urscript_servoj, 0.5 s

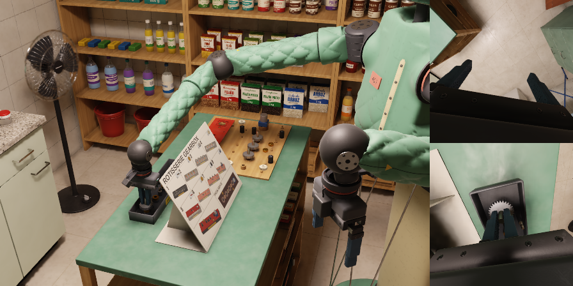R joints 76 34 -98 71 -97 71 -14, 929 -248 64, 0 -1 -100, 80 -61 1, 11. L joints 116 76 -105 102 98 -98 26, 694 581 486, 0 0 -100, 0 100 0, 110. Torso joints 888. Base. Camera 1138 1199 1135, -27 -82 -50, -94 33 -3
servoj([1.3299, 0.5919, -1.7054, 1.2318, -1.6869, 1.2459, -0.2459]) # right
rq_move(229) # right
servoj([2.0282, 1.3331, -1.8346, 1.7874, 1.7084, -1.7185, 0.4509]) # left
rq_move(0) # left
set_torso([0.888])
set_base([0.000, 0.000, 0.0000])

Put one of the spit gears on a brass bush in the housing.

servoj([1.3171, 0.5832, -1.7069, 1.2144, -1.6899, 1.2362, -0.2530]) # right
rq_move(199) # right
